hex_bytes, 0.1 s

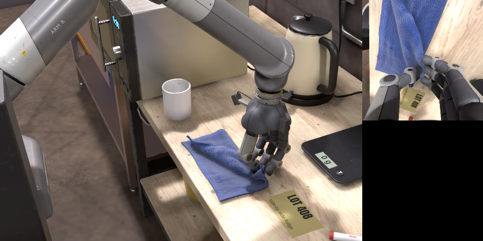R 148 802 948, -8 99 -7, 78 11 62, 3, tips 0 -14 174, 30 7 175, 0 12 178, -30 6 175. Camera 1729, -3 58 82, 100 5 0

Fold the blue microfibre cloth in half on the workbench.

800800800800800800FFF8007F2801800800800800800800800800800
